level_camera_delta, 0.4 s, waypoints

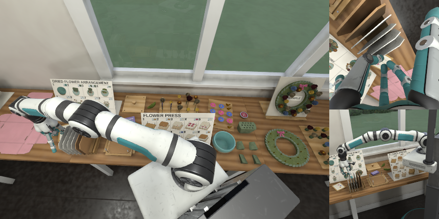R -601 749 367, 0 100 0, -100 0 3, 12, tips 0 -14 147, 112 -36 130, 8 11 146, -8 11 146, -113 -37 129. Base. Camera 942, 0 82 58, 100 0 0

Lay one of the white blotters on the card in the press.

R500535500500500500499i501500498m501500501r500500500l500500500 B500500500
